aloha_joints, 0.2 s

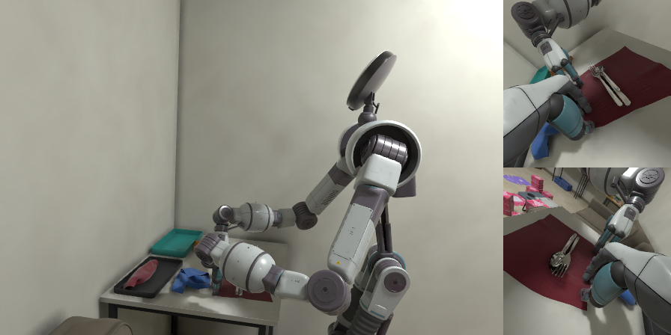R joints 38 20 -38 85 66 -80 -64, 600 -12 20, 0 1 -100, -11 99 1, 19, tips 22 40 152, 30 79 154, 6 80 154. L joints 27 30 -25 94 67 -76 -60, 580 150 21, 1 -4 -100, -15 99 -4, 20, tips 22 -40 152, 30 -81 155, 6 -81 155. Torso joints 554. Base. Camera 266 1401 704, 16 -98 -14, -98 -17 6
[0.474, 0.521, -0.435, 1.643, 1.178, -1.326, -1.046, 0.17, 0.022, -0.040, 0.152, 0.030, -0.081, 0.155, 0.006, -0.081, 0.155, 0.667, 0.346, -0.656, 1.491, 1.144, -1.396, -1.119, 0.16, 0.022, 0.040, 0.152, 0.030, 0.079, 0.154, 0.006, 0.080, 0.154, 0.554, 0.000, 0.000, 0.000]

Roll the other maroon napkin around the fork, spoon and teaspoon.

[0.474, 0.520, -0.434, 1.636, 1.180, -1.323, -1.054, 0.18, 0.022, -0.038, 0.153, 0.030, -0.079, 0.155, 0.006, -0.080, 0.154, 0.668, 0.342, -0.657, 1.485, 1.143, -1.393, -1.122, 0.08, 0.023, 0.049, 0.150, 0.030, 0.073, 0.153, 0.006, 0.076, 0.153, 0.553, 0.000, 0.000, 0.000]
